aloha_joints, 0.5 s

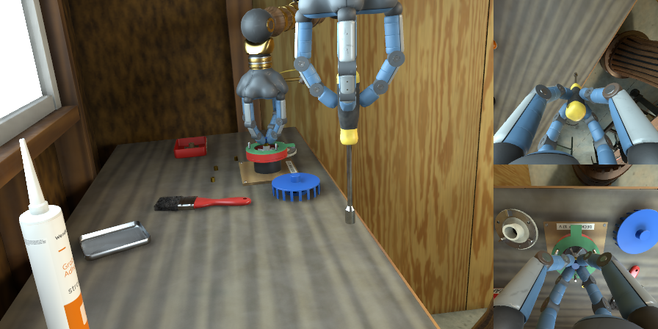R joints 62 68 -100 106 66 -87 7, 625 -315 1045, 0 0 -100, 78 63 1, 13, tips 0 -17 178, 16 0 178, 0 16 178, -16 0 179. L joints 55 100 -98 115 95 -78 127, 617 250 1250, 0 0 -100, -38 -92 0, 26, tips 0 23 177, 22 0 178, 1 -23 178, -21 0 177. Torso joints 565. Base. Camera 863 867 1383, -14 -94 -32, -98 18 -9
[0.955, 1.748, -1.718, 2.015, 1.664, -1.358, 2.215, 0.14, 0.000, 0.023, 0.177, 0.022, 0.000, 0.178, 0.001, -0.023, 0.178, -0.021, 0.000, 0.177, 1.090, 1.183, -1.744, 1.851, 1.148, -1.514, 0.123, 0.07, 0.000, -0.017, 0.178, 0.016, 0.000, 0.178, 0.000, 0.016, 0.178, -0.016, 0.000, 0.179, 0.565, 0.000, 0.000, 0.000]

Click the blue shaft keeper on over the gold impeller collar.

[0.956, 1.748, -1.718, 2.017, 1.664, -1.358, 2.216, 0.06, 0.002, 0.007, 0.168, 0.004, -0.003, 0.169, 0.002, 0.000, 0.164, -0.006, 0.001, 0.169, 1.091, 1.180, -1.746, 1.851, 1.145, -1.511, 0.123, 0.13, 0.000, -0.022, 0.179, 0.022, 0.000, 0.178, 0.000, 0.022, 0.178, -0.024, 0.000, 0.179, 0.566, 0.000, 0.000, 0.000]
